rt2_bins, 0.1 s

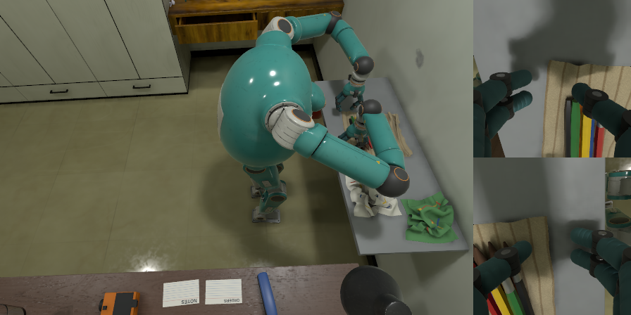R 332 -98 865, 0 -1 -100, -100 10 0, 37, tips 0 -28 145, 12 25 146, -12 26 146. L 362 113 880, 0 -2 -100, 100 -9 0, 38, tips 0 28 146, 12 -27 147, -12 -27 147. Base. Camera -124 -741 1840, -3 53 -85, 100 -2 -5

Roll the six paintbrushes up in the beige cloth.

0 129 127 128 128 128 128 178 128 128 128 128 128 128 128 128 128 128 128 125 128 128 128 179 128 128 128 128 128 128 128 128 128 128 128 128
